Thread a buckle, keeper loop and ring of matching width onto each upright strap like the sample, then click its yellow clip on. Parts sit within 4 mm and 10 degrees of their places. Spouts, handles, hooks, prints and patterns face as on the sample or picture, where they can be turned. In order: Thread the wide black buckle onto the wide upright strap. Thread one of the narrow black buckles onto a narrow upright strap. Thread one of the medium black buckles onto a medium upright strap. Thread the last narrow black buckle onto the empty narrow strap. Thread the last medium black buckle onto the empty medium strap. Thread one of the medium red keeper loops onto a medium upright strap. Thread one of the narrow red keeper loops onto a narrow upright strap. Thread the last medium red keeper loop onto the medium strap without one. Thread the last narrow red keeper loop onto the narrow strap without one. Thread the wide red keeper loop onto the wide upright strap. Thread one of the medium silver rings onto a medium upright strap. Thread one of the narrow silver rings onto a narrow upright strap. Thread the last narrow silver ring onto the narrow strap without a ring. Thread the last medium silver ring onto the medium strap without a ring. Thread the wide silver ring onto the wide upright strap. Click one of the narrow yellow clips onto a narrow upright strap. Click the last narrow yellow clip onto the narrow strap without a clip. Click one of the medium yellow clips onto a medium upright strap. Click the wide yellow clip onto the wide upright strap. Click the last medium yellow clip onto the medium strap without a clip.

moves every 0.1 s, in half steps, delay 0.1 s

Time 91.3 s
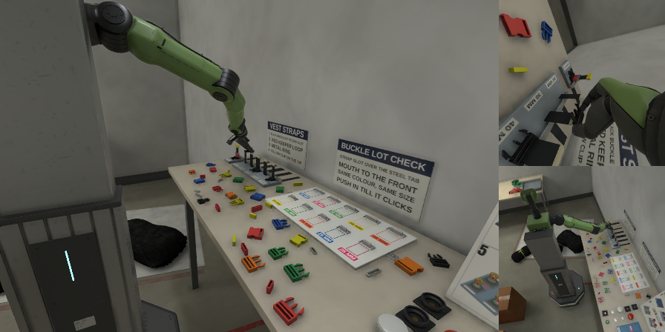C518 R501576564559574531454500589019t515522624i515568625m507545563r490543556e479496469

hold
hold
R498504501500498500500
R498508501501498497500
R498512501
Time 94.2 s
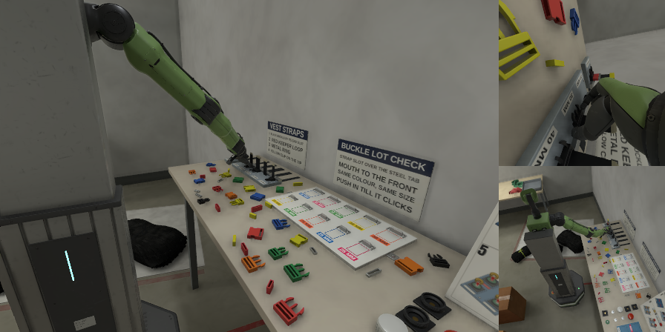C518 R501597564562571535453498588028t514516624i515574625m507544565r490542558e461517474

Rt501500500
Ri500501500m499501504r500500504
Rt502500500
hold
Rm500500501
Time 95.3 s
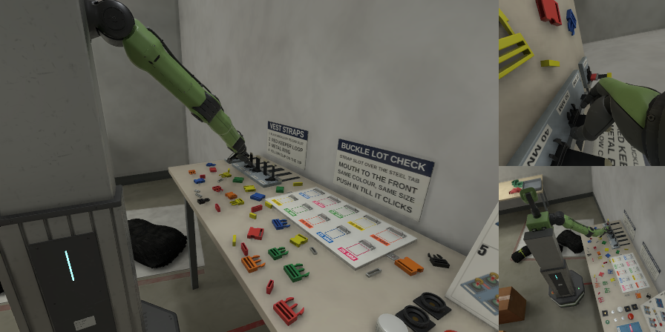C518 R501594564562571534453498588029t516516624i515577625m506544574r490540566e462515474

R499446498e510450493
R500452500e505454497
R500460500e500460500
R500462500e498460501
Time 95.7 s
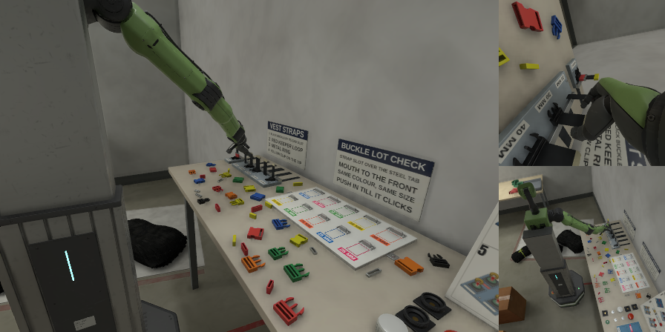C518 R501583564561571534453498588028t516517624i515577625m506544574r490540566e463504473

R500460500e498460501
R499466498e492464506
R499482498e487478509
hold
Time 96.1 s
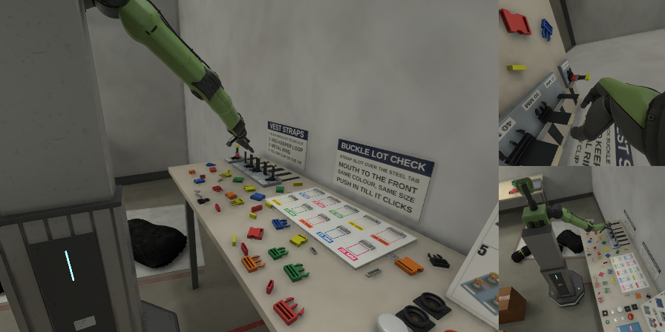C518 R501575564562571534453498588028t516517624i515577625m506544574r490540566e462496473

hold
hold
R501498502
hold
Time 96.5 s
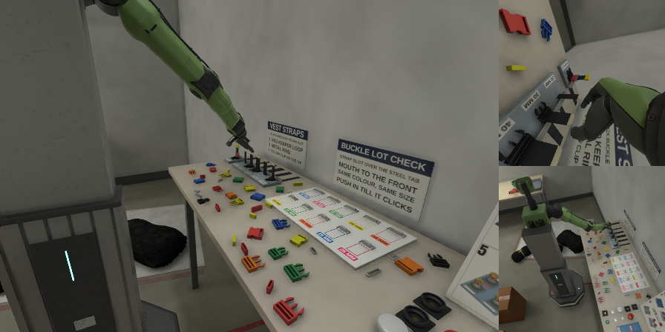C518 R501575564562571534453498588028t516517624i515577625m506544574r490540566e461495474

R502490499t500503500i500498500
R504476498t500510499i501491499m500500498r500500499
R508464489503496510500t500503500i500498500m501500500r500500501
R513454473505494522500t500511498i501490499m500500498r500500499
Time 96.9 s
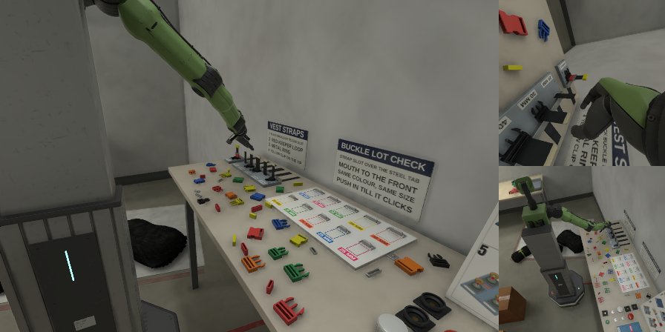C518 R501572564561571535452497588021t516522624i516572625m506544573r490540565e464493473

R502458452501490538500t499497501i499503501m500500501r500500501
R483470432494488550500
R465486414483490556500
R452500406475494557500t500497500
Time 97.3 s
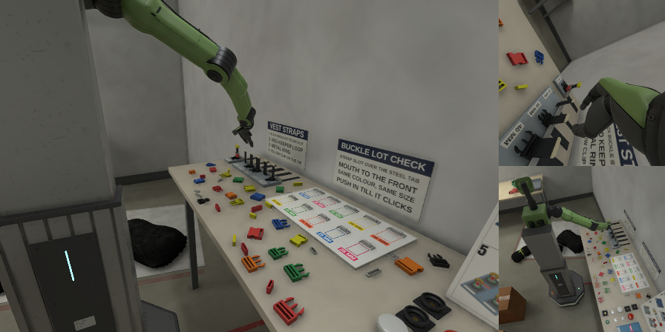C518 R499565552534587536449484585022t515521625i515573625m506543574r490540566e477481464

R446508399471498553500
R446512398470500547500
R449514396468504543500
R451512395468506539500
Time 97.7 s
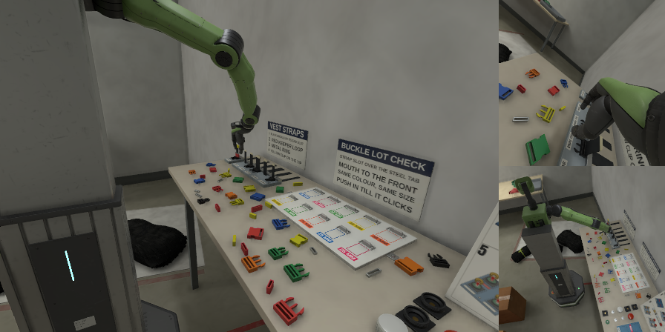C518 R487568529498599516454485587024t515520624i515574626m506544574r490540566e483470459

R453512394467508537500
R454510391468512534500
R455506390467514532500
R456502392468514530500
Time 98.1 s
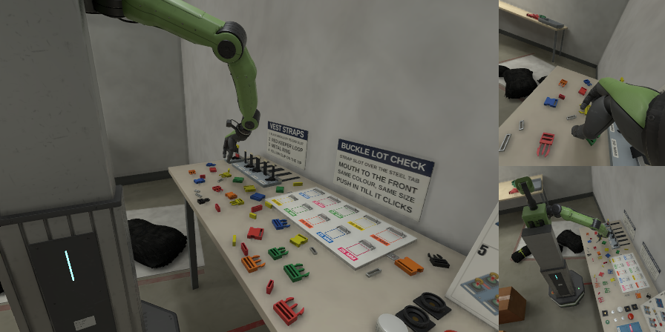C518 R475571504471595493464496593024t515519624i515574626m506544574r490540566e486466452

R460500399471514526500
R464498411473516523500
R469496430480512519500
R475496452487508514500
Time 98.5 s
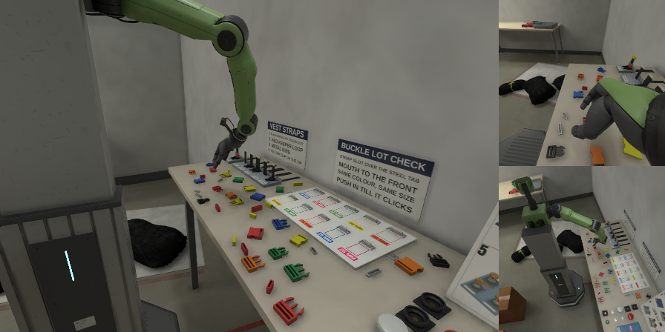C518 R466571483452585478474510596024t515519624i515574626m506544574r490540566e487463444

R485496474493506508500
hold
hold
hold
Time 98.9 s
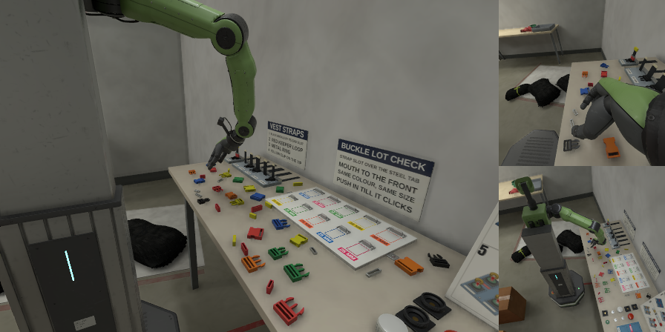C518 R463570478447581476477513596024t515519624i515574626m506544574r490540566e487463441

hold
B499500501
B493500509
B483500522
R501500497500500500500 B472499537
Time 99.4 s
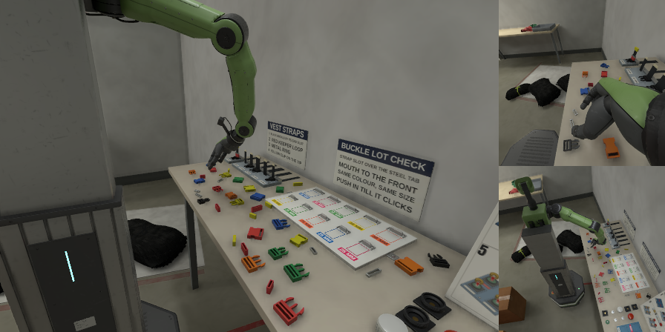C518 R463570478447581475476514596024t515519624i515574626m506544574r490540566e487463441

B462498550
R500498496 B454498559
B448497565
B444496571
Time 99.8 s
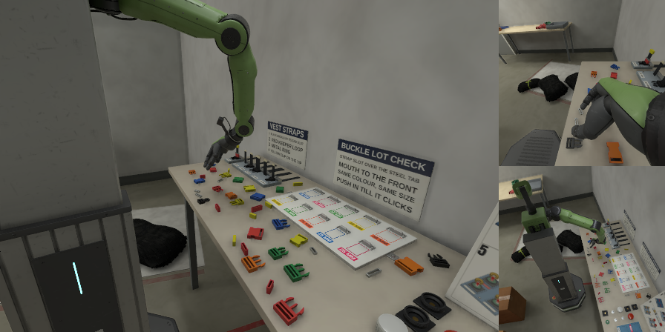C518 R461570476451581468463514592024t515519624i515574626m506544574r490540566e490463443

B443496572
B445497568
B449497564
B455497558
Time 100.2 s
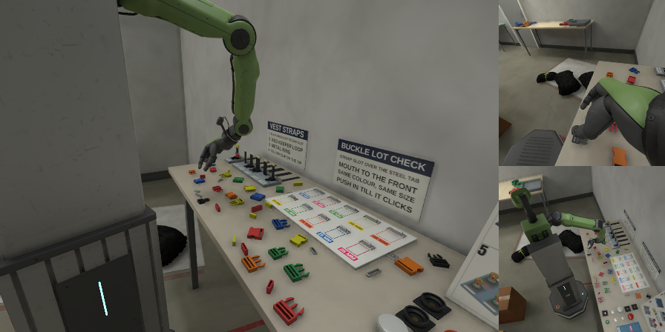C518 R458570471459581458444514581024t515519624i515574626m506544574r490540566e493463446

B464498547
B474499533
B484499519
hold
